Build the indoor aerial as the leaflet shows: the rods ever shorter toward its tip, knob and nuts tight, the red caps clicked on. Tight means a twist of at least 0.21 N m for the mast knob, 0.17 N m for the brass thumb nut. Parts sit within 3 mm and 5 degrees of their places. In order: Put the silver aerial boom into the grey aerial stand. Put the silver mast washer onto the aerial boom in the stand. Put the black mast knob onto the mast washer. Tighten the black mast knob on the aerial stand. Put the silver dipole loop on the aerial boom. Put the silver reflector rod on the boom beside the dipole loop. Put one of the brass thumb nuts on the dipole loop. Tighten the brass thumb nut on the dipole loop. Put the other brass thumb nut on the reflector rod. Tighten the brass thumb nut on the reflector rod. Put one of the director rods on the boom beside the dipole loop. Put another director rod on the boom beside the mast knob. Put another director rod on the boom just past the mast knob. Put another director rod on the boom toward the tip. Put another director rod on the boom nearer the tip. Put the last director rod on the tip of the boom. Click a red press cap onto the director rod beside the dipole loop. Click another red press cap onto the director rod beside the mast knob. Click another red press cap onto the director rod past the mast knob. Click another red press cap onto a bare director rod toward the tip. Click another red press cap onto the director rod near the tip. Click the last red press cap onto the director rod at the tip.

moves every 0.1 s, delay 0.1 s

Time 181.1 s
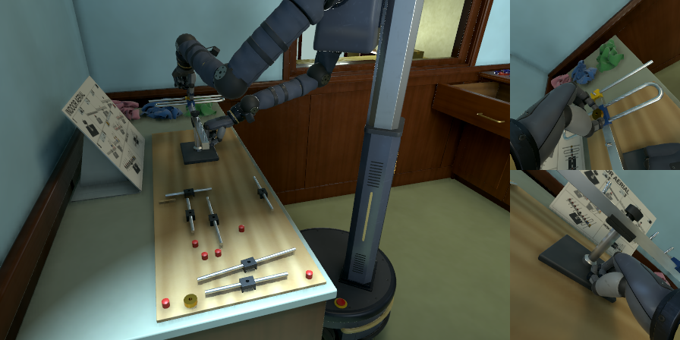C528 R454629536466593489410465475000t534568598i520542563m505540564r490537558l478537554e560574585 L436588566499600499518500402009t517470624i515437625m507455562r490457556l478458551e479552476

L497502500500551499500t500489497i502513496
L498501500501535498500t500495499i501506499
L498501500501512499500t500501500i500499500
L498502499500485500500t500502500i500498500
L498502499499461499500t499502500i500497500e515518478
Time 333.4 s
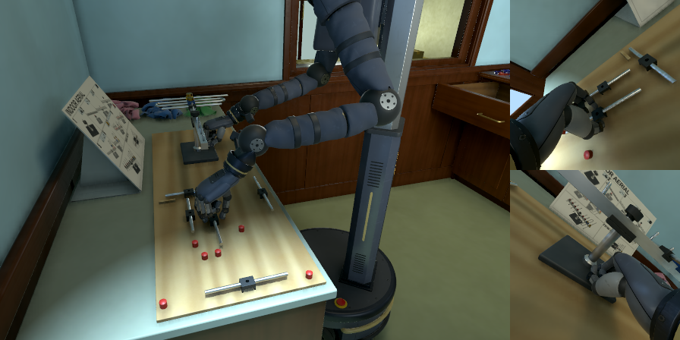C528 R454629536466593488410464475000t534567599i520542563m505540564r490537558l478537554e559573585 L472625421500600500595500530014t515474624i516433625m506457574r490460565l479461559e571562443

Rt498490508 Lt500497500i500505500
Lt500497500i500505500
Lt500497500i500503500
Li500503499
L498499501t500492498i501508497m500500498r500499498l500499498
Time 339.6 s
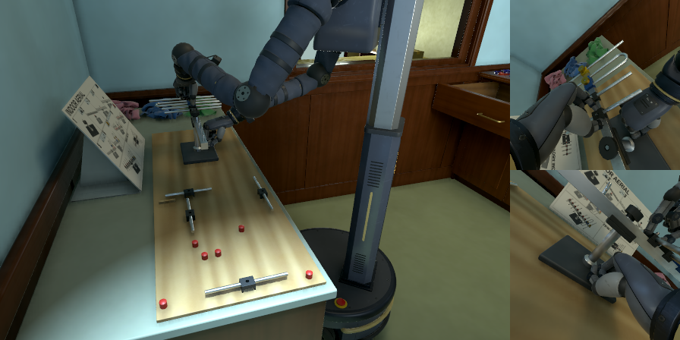C528 R454629536466593489410464475000t534567599i520542563m505540564r490537558l478537554e559573585 L442592541503600501527500404009t515471624i515439625m507455563r490457556l478458551e495562460

L498501501500500500500t500502500i500497500
L499501500t500503500i500496500
L499501500t500505500i500493500m500500502r500501502l500501501
Lm500501505r500503503l500500503
Lt500501500m500500506r500501506l500502505
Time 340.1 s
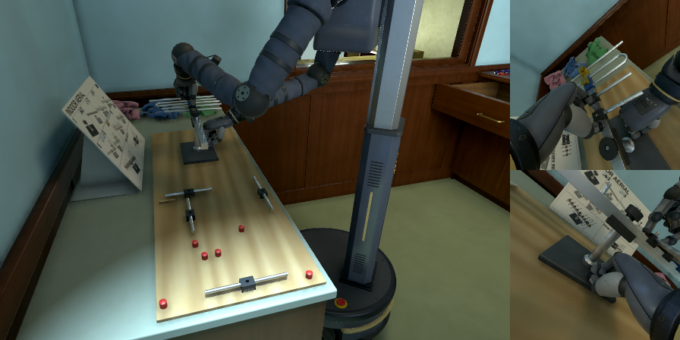C528 R454629536466593488410464475000t534567599i520542563m505540564r490537558l478537554e559573585 L442591541503600501526500404018t515477624i515433625m507456564r490459557l478459552e495562460

Lm499500506l500501503
Lm499500506r500501503l501502504
L499499500t500501500i499499500m500501504r500500502
L500491497t500501500m500500502r500500502l501501503
L503483491500497500500m500500501r500499503
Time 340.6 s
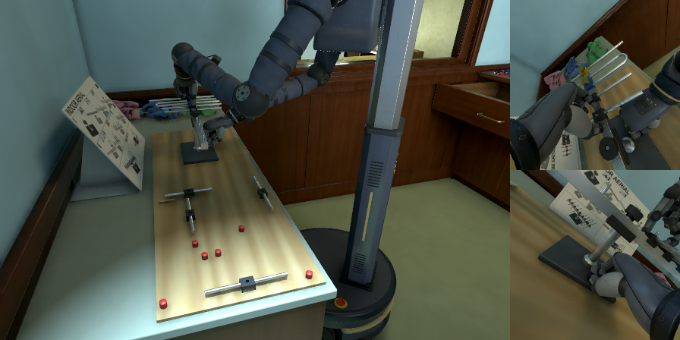C528 R454629536466593488410464475000t534567599i520542563m505540564r490537558l478537554e559573585 L442591541503600501526500404019t515477624i515430625m506457573r490460563l479461558e495562459

L512484480500491500500m500500501r500500502
Rt498490508 L520490469500485500500l500500501
L523495464500482500500e533505468
L523497464499482500500e536504470
L523501464499482499500e539501471
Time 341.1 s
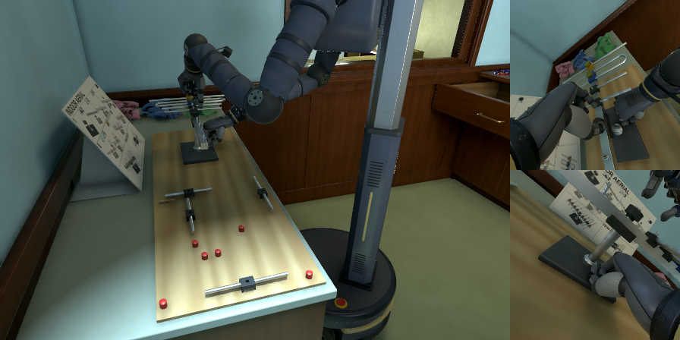C528 R454629536466593489410464475000t534567599i520542563m505540564r490537558l478537554e559573585 L452584526502600502548501412020t515478624i515429625m506457574r490460566l479461560e509563444

L523506464499481499500e543500472
L523509464499481500500e547499475
L523511464499482500500e550497479
L522514465500482500500
L522515466499482500500
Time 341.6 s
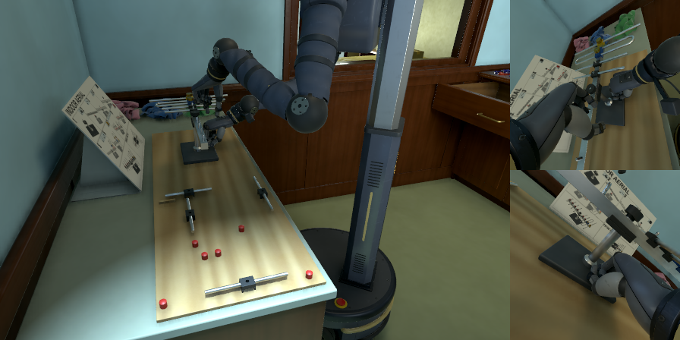C528 R454629536466593488410464474000t534567599i520542563m505540564r490537558l478537554e559573585 L466587506501600502576500435020t515478624i515429625m506457574r490460566l479461560e536561431

L522516466499482499500
L522517466499482500500
L522518466499482500500
L521518466499481500500
L521518467499481500500
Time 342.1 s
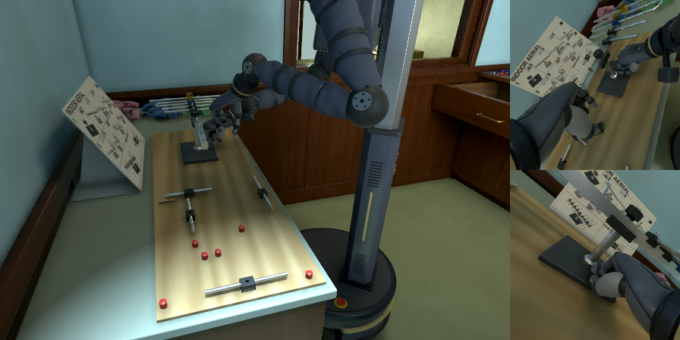C528 R454629536466593488410464474000t534567599i520542563m505540564r490537558l478537554e559573585 L479596487500600502594500465020t515478624i515429625m506457574r490460566l479461560e568555431

L521519467499482500500
L521519467499482499500
L522519467499482499500e536479510
L522519467499482500500e527475501
L521519467499481500500e526481509
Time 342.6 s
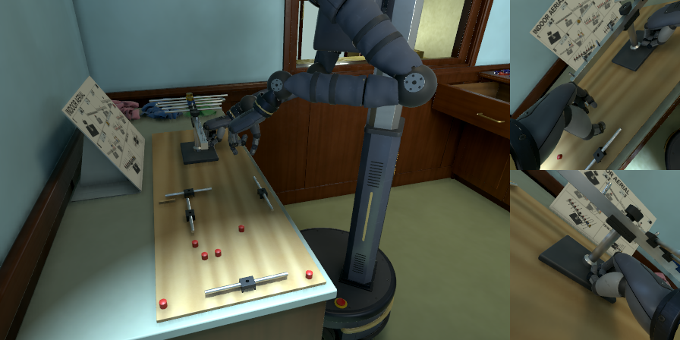C528 R454629536466593488410464475000t534567599i520542563m505540564r490537558l478537554e559573585 L493606467500600501600500503020t515478624i515429625m506457574r490460566l479461560e590544437

Rt499490508 L520519467499481500500
L520519470499483500500
L515519477499489500500
L508517486
L503510493500499499500
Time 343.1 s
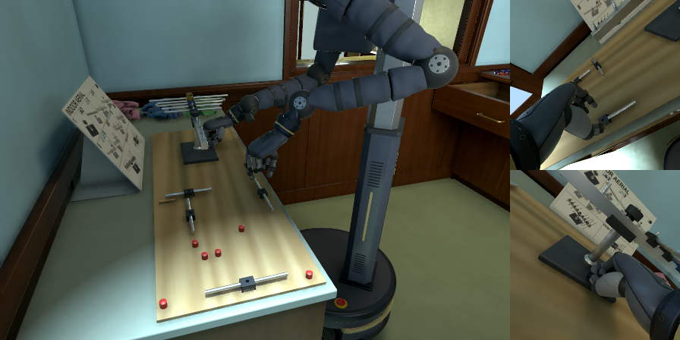C528 R454629536466593488410464475000t534567599i520542563m505540564r490537558l478537554e559573585 L503616453500600500596500528020t515478624i515429625m506457574r490460566l479461560e600540446

hold
L498501500
hold
L498502501
L498509501
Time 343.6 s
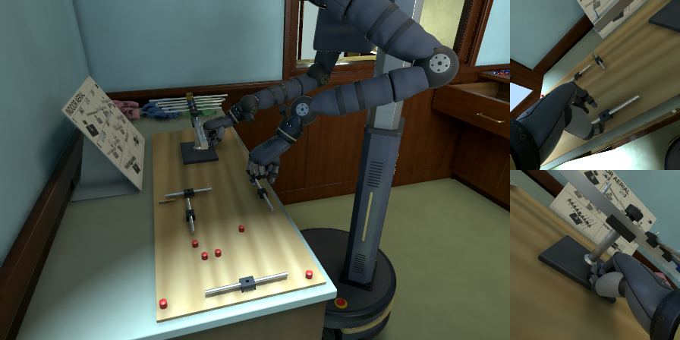C528 R454629536466593488410464475000t534567599i520542563m505540564r490537558l478537554e559573585 L503617452500600500596500528020t515478624i515429625m506457574r490460566l479461560e600540446

L497517501
L497518501
L498515500t500495500i500505500
L498509500
Lt500495500i500506500
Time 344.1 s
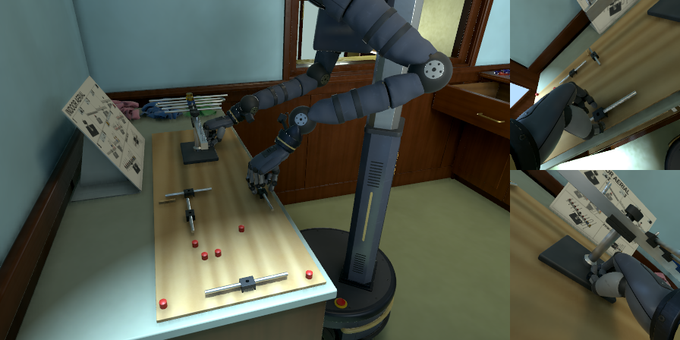C528 R454629536466593488410464475000t534567599i520542563m505540564r490537558l478537554e559573585 L503625452500600500596500528015t515474624i515432626m506457574r490460566l479461560e598544448

Rt498490509 Lt500495500i500506500
L499500500t500496500i501506500
Lt500496500i501506500
Rt498490508 Lt500497499i501505499
Rt498491507 Lt501491497i501510496m500500498r500499498l500499498
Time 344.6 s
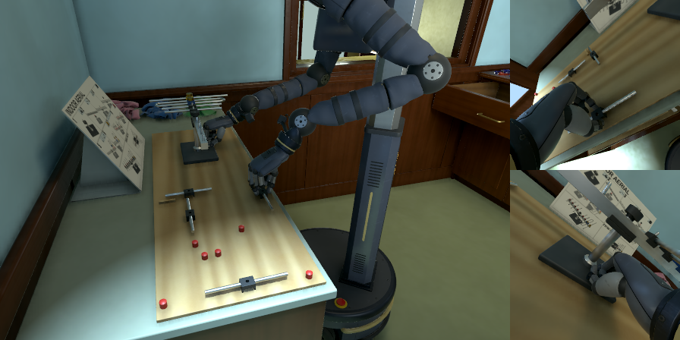C528 R454629536466593489410464475000t534567599i520542563m505540564r490537558l478537554e559573585 L503625452500600500596500528009t515471625i515437626m506457574r490460566l479461560e598544449

Lt501486495i502514494m500500497r500500497l501500497
L499499501t501485495i502513495m500500497l501500497
L498489502t501485496i502513496m500500497r500500497l501500497
L496478505500501500500m500500497r500500497
L491475513500508500500m500500497l500500498
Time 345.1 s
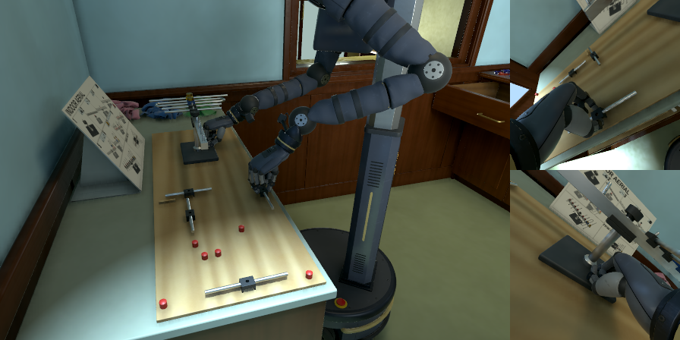C528 R454629536466593488410464475000t534568599i520542563m505540564r490537558l478537554e559573585 L502620453500600500596500527008t515470624i515438625m507456570r491460561l479461555e599542448

L486476521500515500500m500500497r500500497l500500498
L485478524500518500500
L485479526500519500500m500500497r499499497l500499498
L484479526500519499500
L484479526500519499500m500500497l500499498
